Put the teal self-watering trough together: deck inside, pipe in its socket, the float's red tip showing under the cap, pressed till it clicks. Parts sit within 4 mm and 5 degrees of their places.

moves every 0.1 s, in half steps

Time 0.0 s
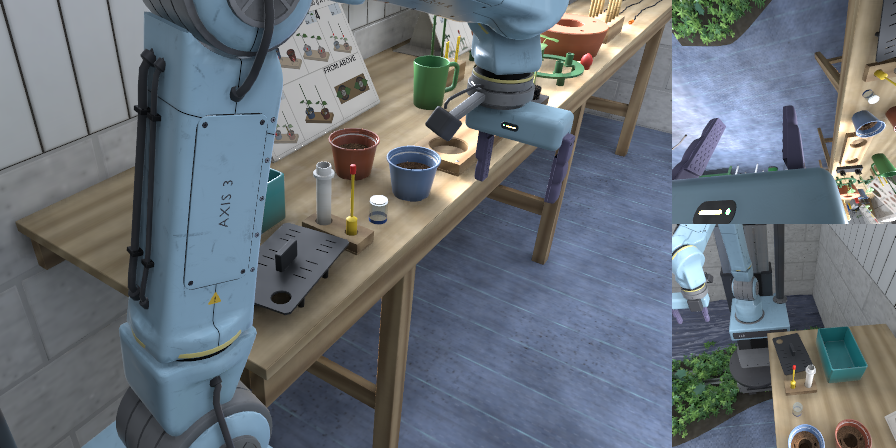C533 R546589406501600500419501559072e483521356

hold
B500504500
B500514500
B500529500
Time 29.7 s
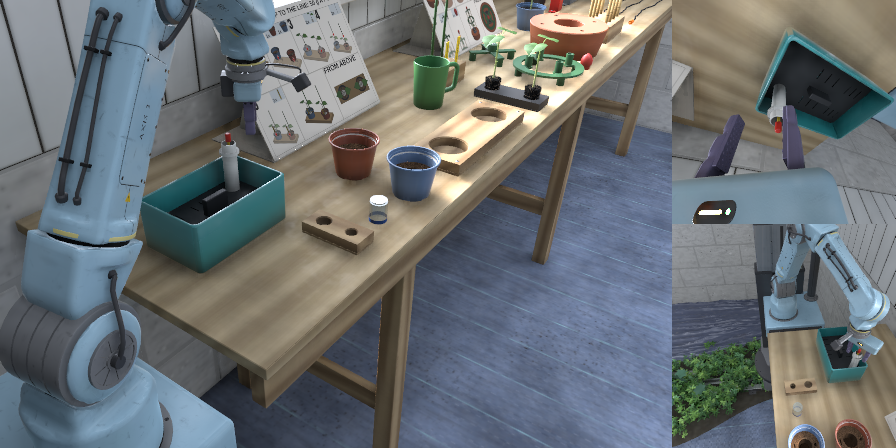C533 R468616495500600500507500400048e451535420

R603516482e535510500
R605520482
R603522482
R603524482
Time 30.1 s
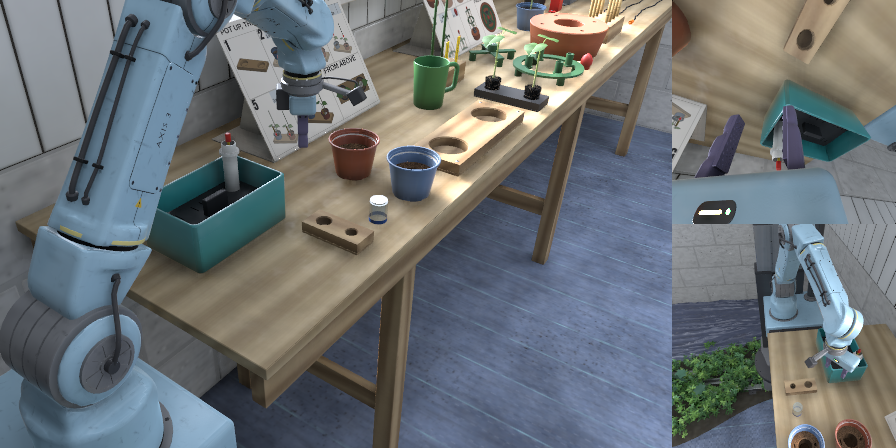C533 R491621491500600499507499400048e461538421

R600522481
R601524480503500500500
R596530483
R587536485
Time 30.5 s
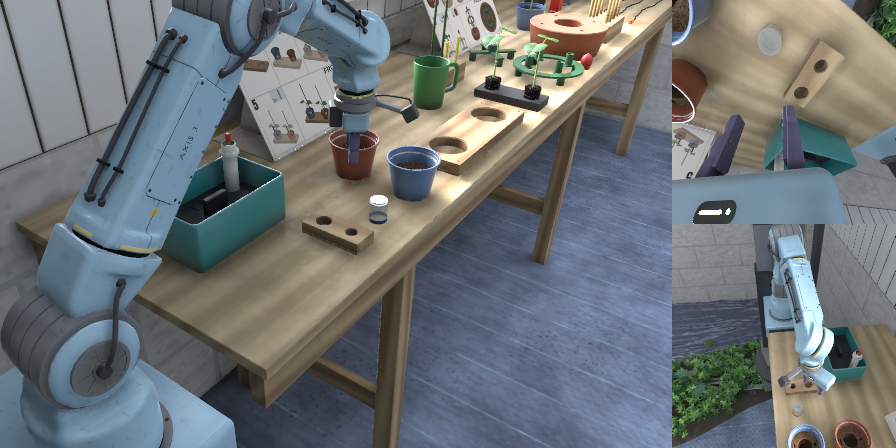C533 R512627487500600500507500400048e472543421

R571548486
R556556490
R533550494
R514540498
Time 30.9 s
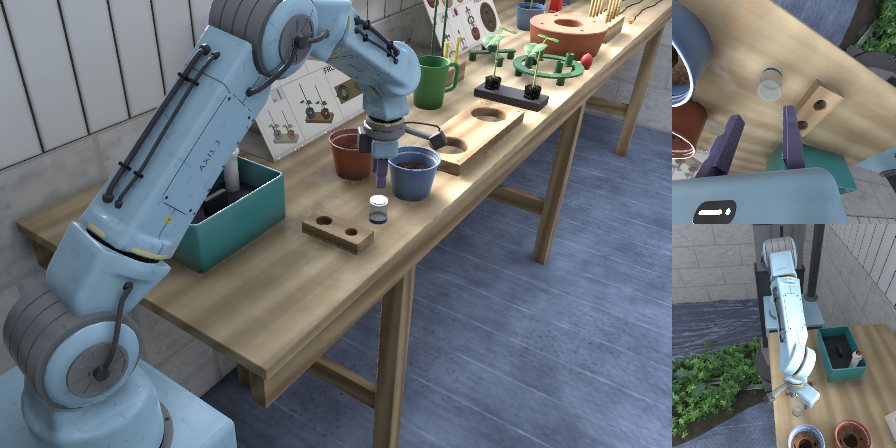C533 R522637485500600500507500400048e481550424

R504522499
hold
hold
hold
hold
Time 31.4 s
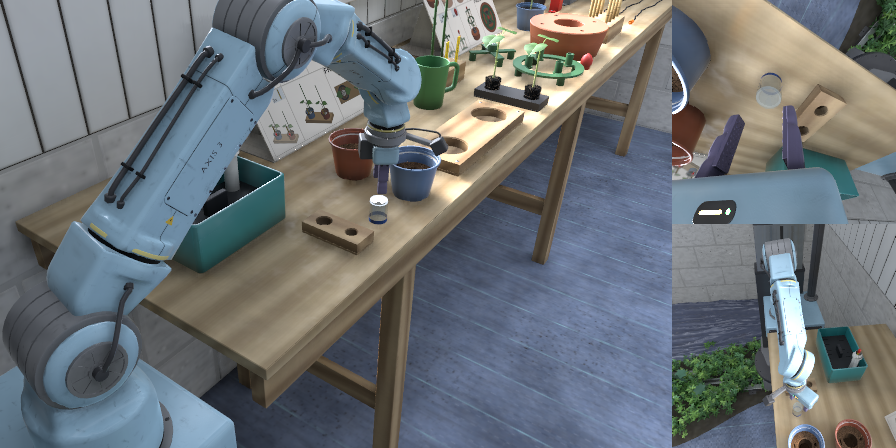C533 R522639485500600500507500400048e482551424

R499510499
R499520499
R500536500
R499542501
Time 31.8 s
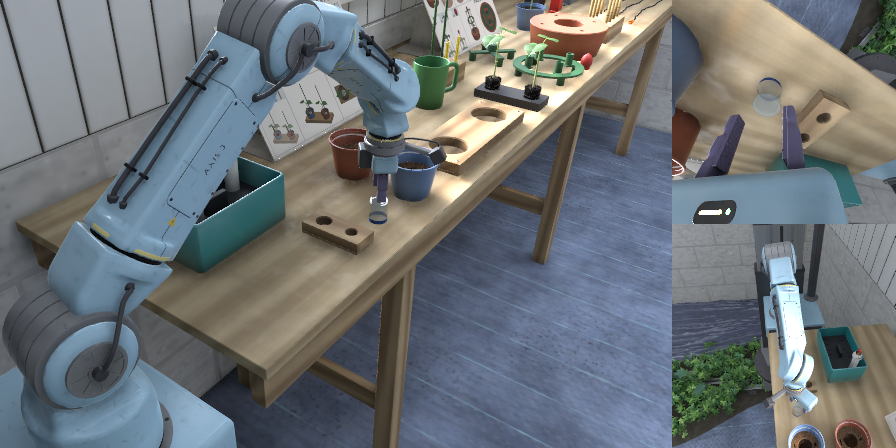C533 R522645485500600500507500400048e483552425

R499538501
R500524503
R500512503
hold
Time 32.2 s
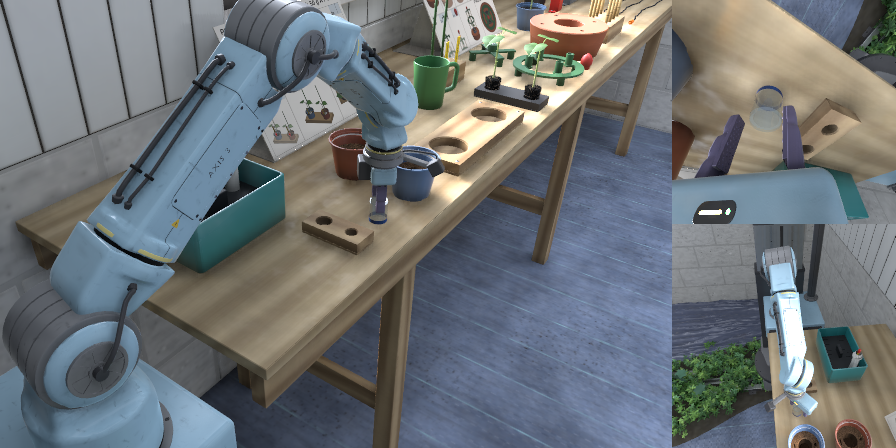C533 R522650485500600500507500400048e484555427

R500500500
hold
R500500500500500500478
hold
hold
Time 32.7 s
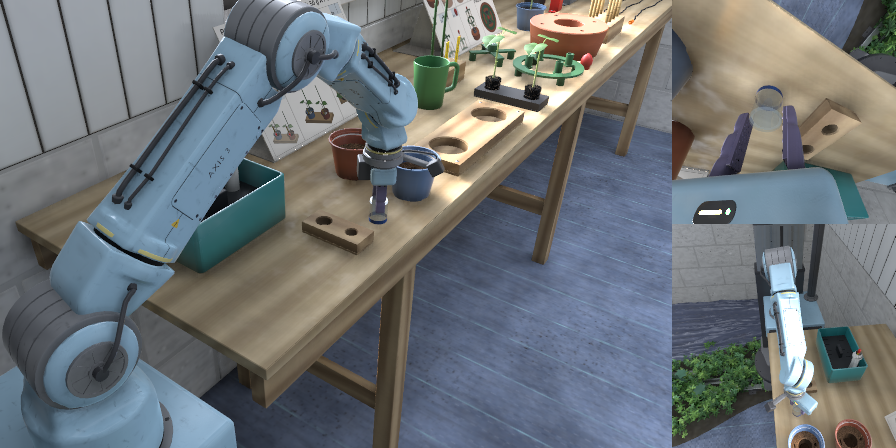C533 R522649485500600500507500400034e484555427

hold
hold
hold
R500498500
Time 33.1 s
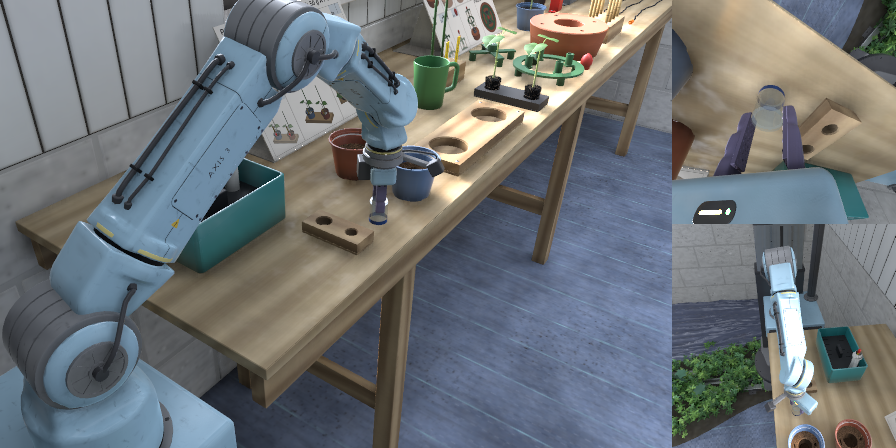C533 R522649485500600500507500400033e484555427

R500490500500500500490
R500478500
R496456501
R489436502
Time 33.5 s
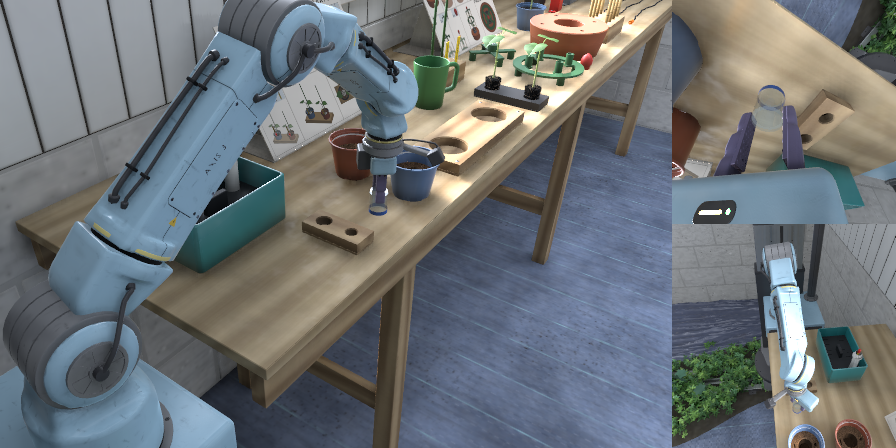C533 R521642485500600500507500400033e483553426

R473422503
R456416505
R439422507
R426434511
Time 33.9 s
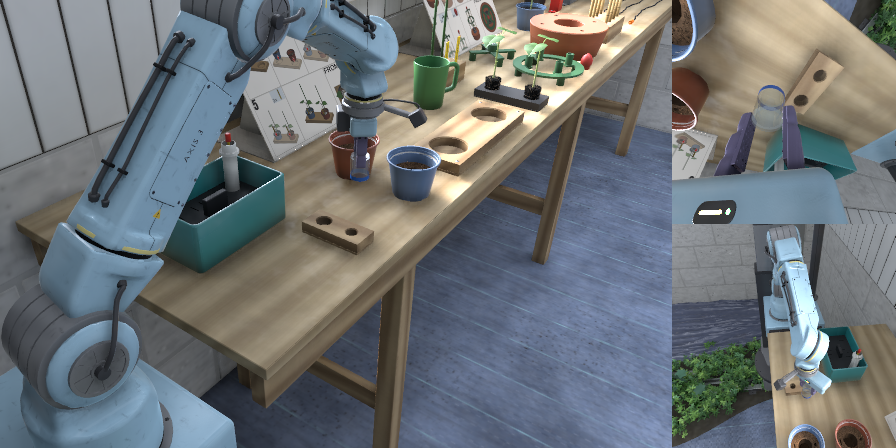C533 R511625487500600501507501400033e474544421

R415446513
R409456513
R405462512e442472493
R403464513
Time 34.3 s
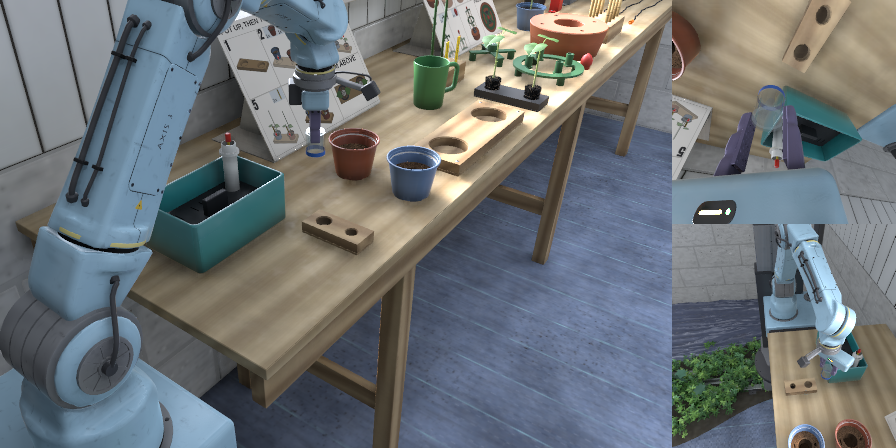C533 R491616489500600501507501400033e462537419

R406466513
R405466512
R403466513497498500500
R409470513
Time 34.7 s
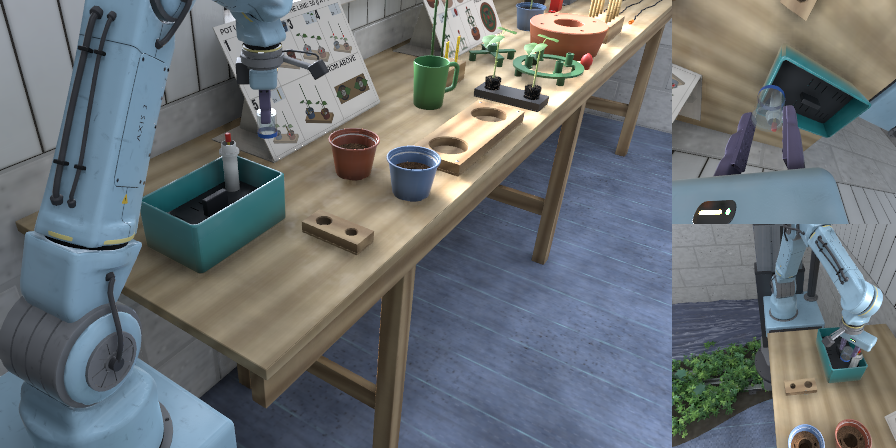C533 R470608492500600500508500400033e452533416

R416478512500500500500
R420484511
R443498509
R467510506
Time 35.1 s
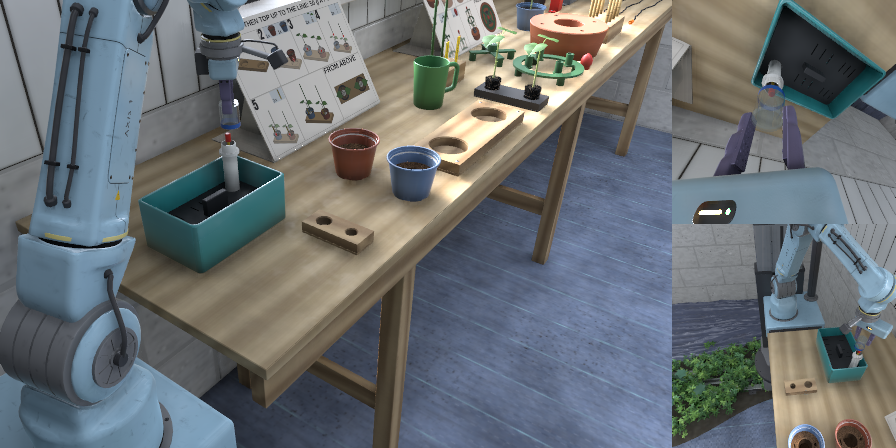C533 R455606494500600500508500400033e446531416

R486510502
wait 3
R500500500
hold
hold
R501510501
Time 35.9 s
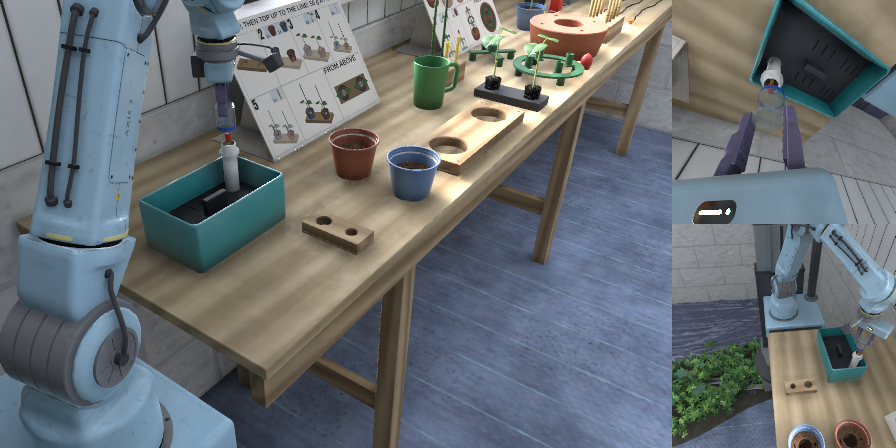C533 R454607494500600500507500400033e446531417

R500520503
R500526503
R500526503503500500500
R501526501
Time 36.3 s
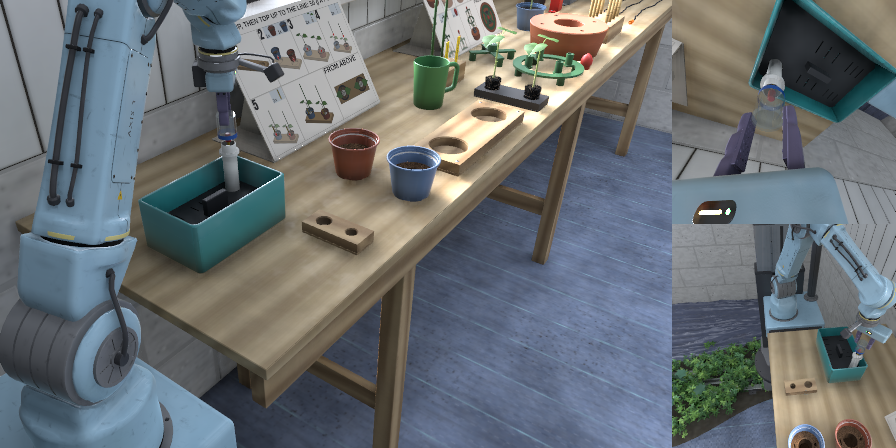C533 R454612495500600501508501400033e446532418

R500524500
R500522500
R500520500
R500518500
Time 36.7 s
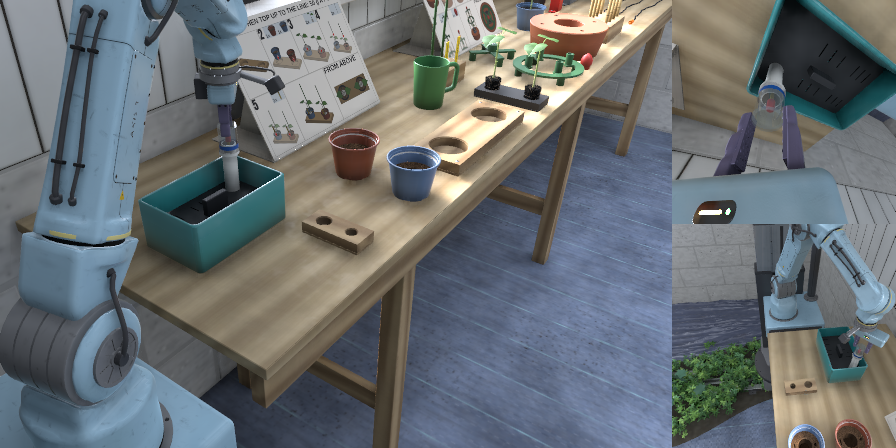C533 R454617495500600501508501400033e447533420

R500514500
R500514500
R500518500
R500518500
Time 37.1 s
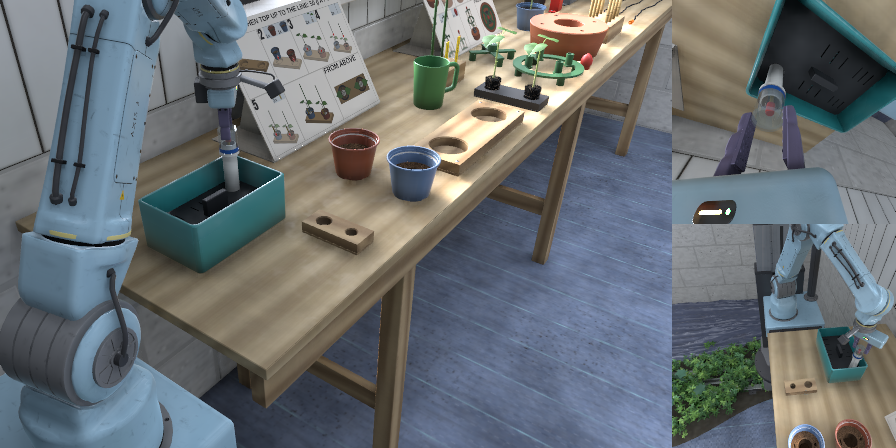C533 R454618495500600502508502400033e447533420

R500516500
R500512500
R500506500
R500504500
R500500500
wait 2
R500500500499500499514
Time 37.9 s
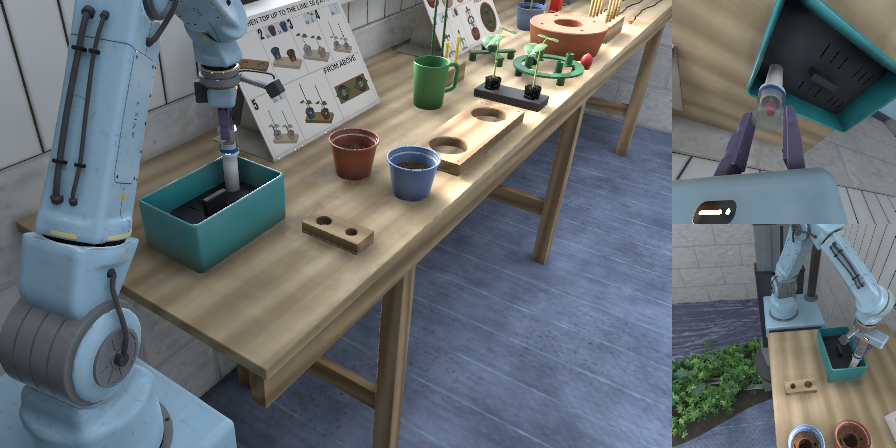C533 R454618495500600502508502400033e447533420

hold
hold
hold
R500498500
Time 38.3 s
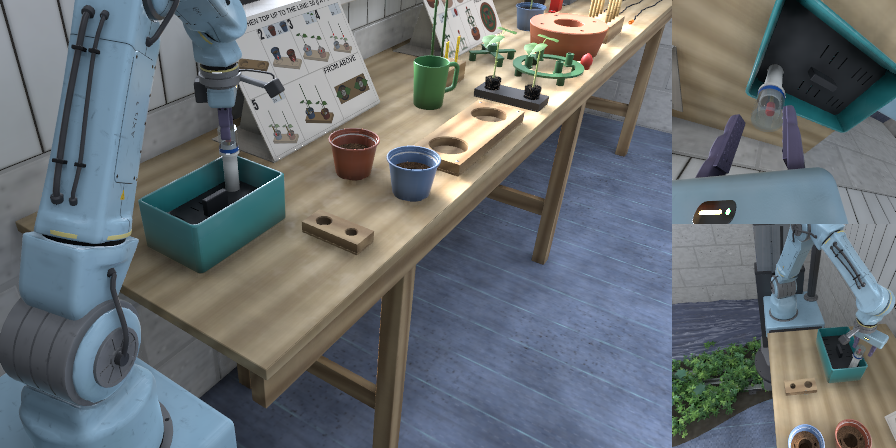C533 R454618495500600501508501400047e447533420

R500492497
R500484494
R500468494
R500452497
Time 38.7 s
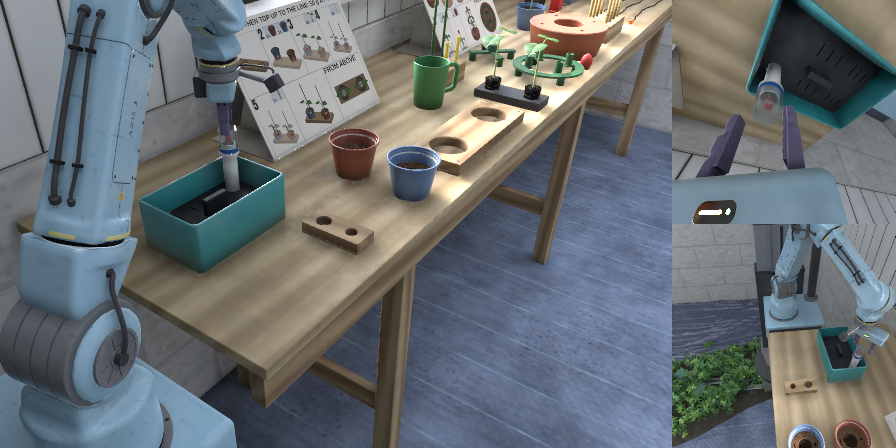C533 R454615494500600501507501400047e446532418

R500434500
R500424500
R500426500
R499436501
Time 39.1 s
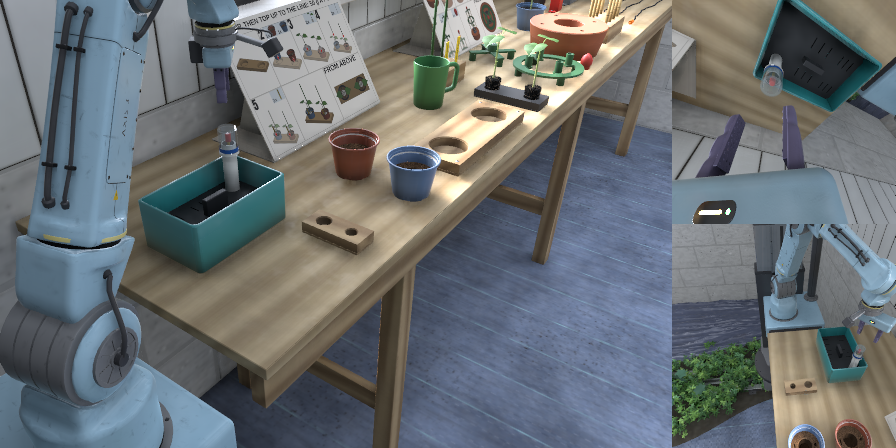C533 R454599494501600501507501400047e445530414

R499452501
R500468500
R501484499
hold
